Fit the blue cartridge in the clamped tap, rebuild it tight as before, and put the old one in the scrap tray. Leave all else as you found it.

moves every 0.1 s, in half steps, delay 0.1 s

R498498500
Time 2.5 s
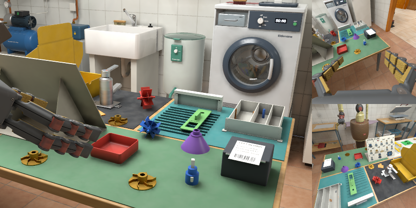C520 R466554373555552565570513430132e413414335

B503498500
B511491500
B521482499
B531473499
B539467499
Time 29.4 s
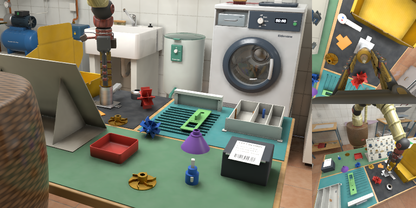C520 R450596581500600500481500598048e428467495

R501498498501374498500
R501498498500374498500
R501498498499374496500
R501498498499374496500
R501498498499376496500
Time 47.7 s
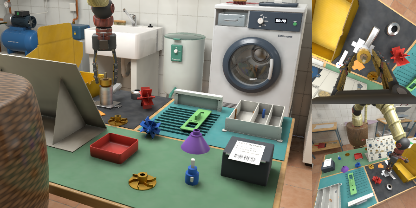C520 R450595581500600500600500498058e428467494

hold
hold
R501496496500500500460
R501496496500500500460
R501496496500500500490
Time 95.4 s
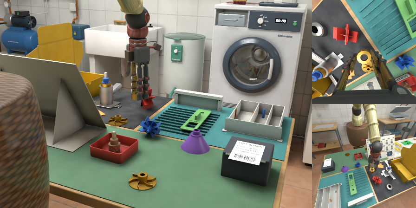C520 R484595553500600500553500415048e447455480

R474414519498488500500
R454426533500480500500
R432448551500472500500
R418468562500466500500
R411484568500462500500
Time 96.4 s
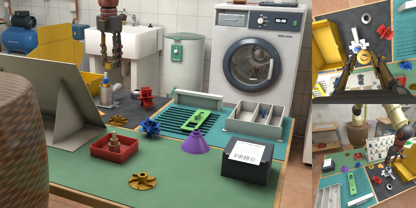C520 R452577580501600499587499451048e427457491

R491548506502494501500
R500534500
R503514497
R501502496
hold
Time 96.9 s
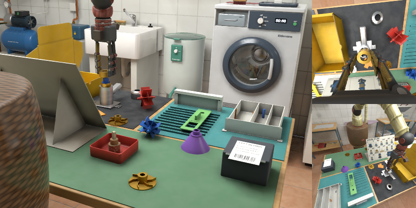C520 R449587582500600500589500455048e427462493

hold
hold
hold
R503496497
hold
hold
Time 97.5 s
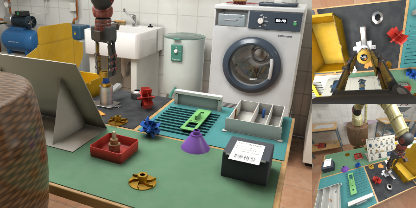C520 R449587582500600500589500455048e427463493

hold
R501506498
R501516498
R501520496
R501516496
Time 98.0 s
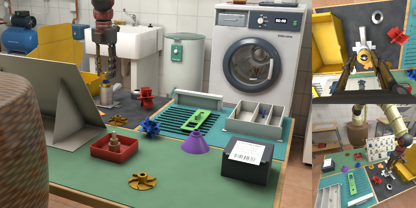C520 R450589582500600500589500455048e428464493

R501512496
R501510496
R501508498
R500506498
R499504496
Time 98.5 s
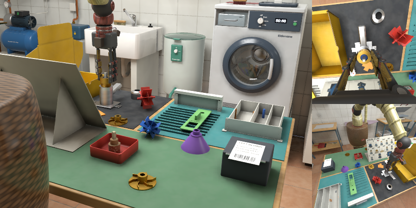C520 R450593582500600500589500455048e428467494

hold
hold
hold
R501498496
R501502496500508500500
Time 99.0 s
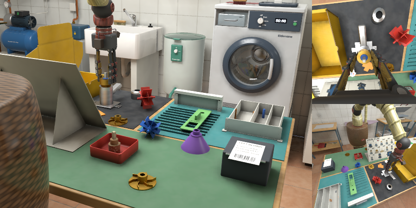C520 R450594581500600500589500455048e428468494

R501502494500550500500
R499502494500596502500
R499504494500620502500
R499504496503626503500
R499502496503626503500
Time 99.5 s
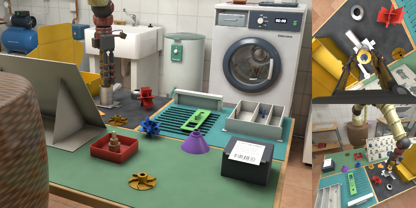C520 R450595581501600500532499405048e428468494

R499502496503626503500
R497502497503626503500
R498502499502628501500
R498502499502628501500
R498502499502626501500
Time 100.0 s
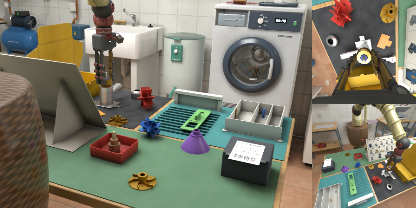C520 R450595581500600499428500431048e428468495

R498502500502626501500
R500502500502626501500
R500502500504628501500
R500502502504628501500
R500502502503626503500
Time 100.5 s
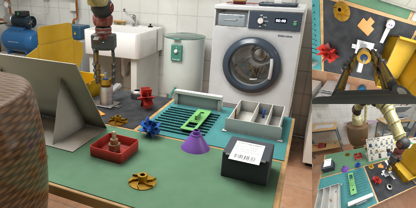C520 R449595581501600499406501535048e428468495

R502502501503626503500
R502502501504626501500
R502502500504626501500
R502502500504626501500
R504502499504628501500
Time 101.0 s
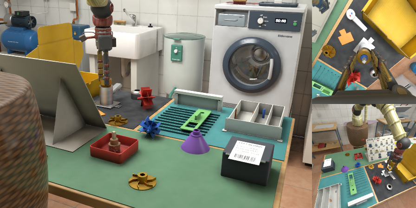C520 R449595581500600499480501598048e428469495

R504502499504628501500
R503502497504626501500
R503502497504626501500
R503502497502626501500
R503502497502628501500
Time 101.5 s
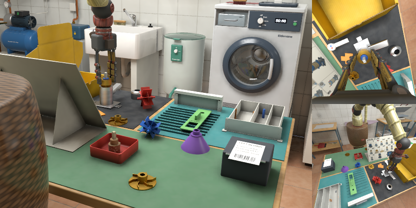C520 R449595581500600500586501551048e428469495

R503502495502620500500
R503502495502578500500
hold
R501500496500506500500
hold
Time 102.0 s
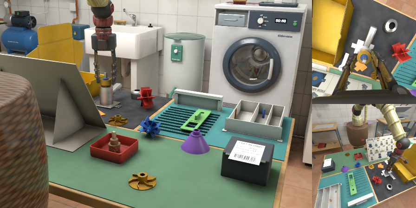C520 R450595581500600500600500497048e428468494

hold
R501502496500500500510
hold
hold
hold
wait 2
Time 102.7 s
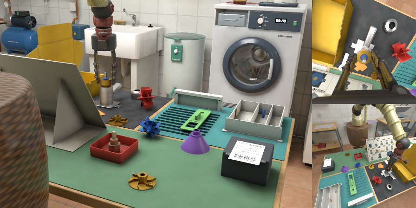C520 R450596581500600500600500496055e428469494

R501494496500492500500
R501494496500450500500
R501496496500404498500
R500496498500380498500
R499496496500374498500
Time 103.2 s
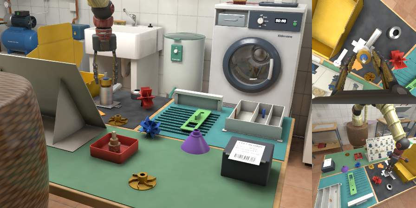C520 R450596581500600500595500530058e428468494

R501496498500374498500
R501496496498374499500
R501496496498374499500
R500496498500374498500
R501496498500376498500
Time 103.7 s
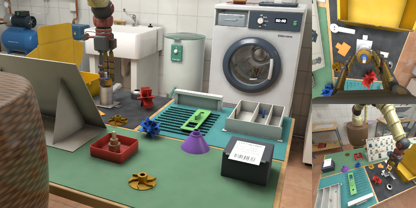C520 R450595581500600500514500599058e428468494

R501496496500376498500
R501496496498374499500
R500496498498374499500
R500496498500376498500
R501496498500376498500
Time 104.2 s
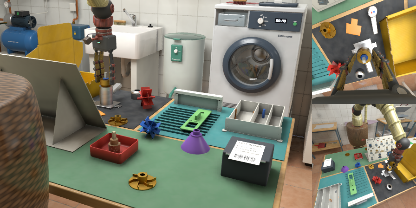C520 R450595581500600500411500546058e428468494

R501494498500374498500
R501496498500374498500
R499496496500374498500
R499496496500374498500
R500496498500376498500
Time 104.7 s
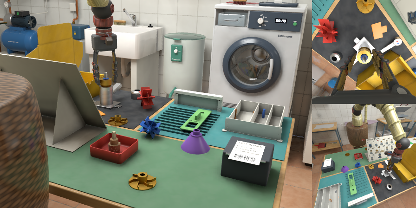C520 R450595581500600500414500449058e428468494

R501496498500376498500
R501496496498374499500
R501496496500374498500
R500496498500374498500
R501496498500376498500
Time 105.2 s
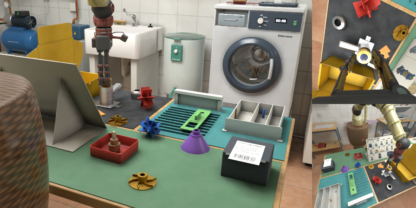C520 R450595581500600500520500402058e428468494

R500496498500376498500
R501496496500384498460
R499496496500424498460
R501496496500470500460
hold
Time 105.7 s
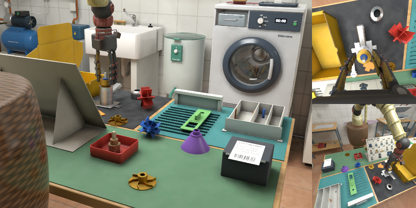C520 R450595581501600500589499454058e428468494

R501496498500500500460
R500496498500500500460
R501496498500500500490
R501496498500500500490
R501496498500508500490
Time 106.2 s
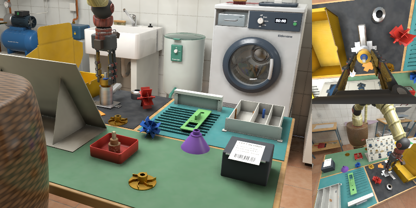C520 R450595581500600500589500455048e428468494

R501496498500550502500
R501496498502596501500
R501496498502620501500
R501496498502624501500
R501496498503626503500
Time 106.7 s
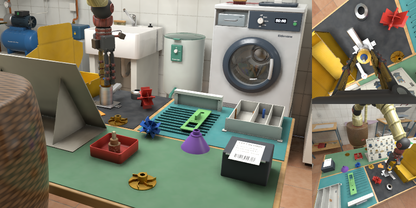C520 R450595581501600499552499414048e428468494

R501496498503626503500
R501496498504626501500
R501496498504626501500
R500496498504626501500
R500496498502626501500
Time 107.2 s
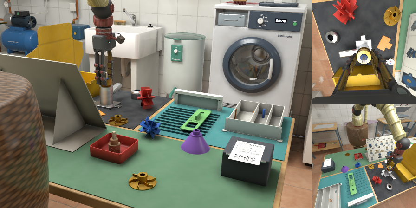C520 R450595581500600499436499423048e428468494

R501496498502626501500
R501496498502626501500
R501496498502626501500
R501496498502626501500
R501496498502626501500
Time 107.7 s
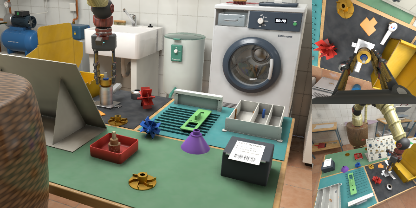C520 R450595581500600499403501525048e428468494

R501496498503624503500
R501496498503624503500
R501496498505618503500
R501496498504576501500
R501496498502530501500
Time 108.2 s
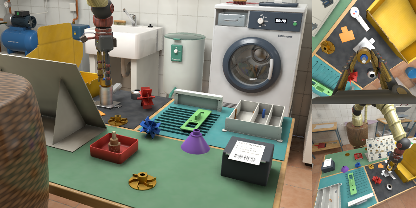C520 R449595581500600499475501597048e428468494

hold
hold
R501496498502500500510
hold
hold
hold
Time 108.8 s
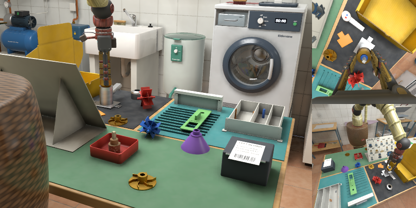C520 R450595581500600499481501598051e428468494

hold
hold
R500496498502492500500
R500496498500450500500
R501496496500404500500
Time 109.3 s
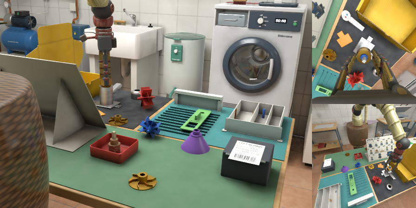C520 R450595581501600500475500597058e428468494

R501498496500380498500
R501496498500376498500
R500496498500374498500
R501496498500374498500
R501498496500374498500
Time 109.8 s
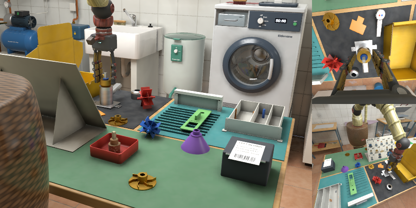C520 R450595581500600500403500525058e428468494

R501496496500376498500
R499496496500376498500
R500496498500374498500
R500496498500374498500
R501496498500374498500
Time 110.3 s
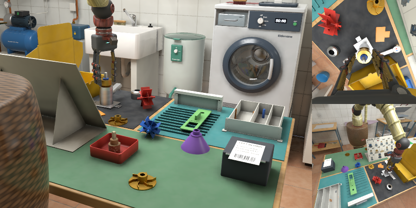C520 R450595581500600500436500423058e428468494

R501496498499376496500
R501496496499376496500
R499496496500374498500
R500496498500374498500
R501496498500374498500
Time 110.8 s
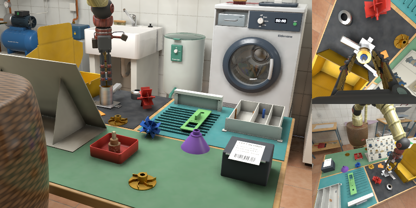C520 R450595581500600500542500409058e428468494

R501496498500382498460
R501496496500424500460
R499496496500472500460
R499496496500496500500
R500496498500500500460
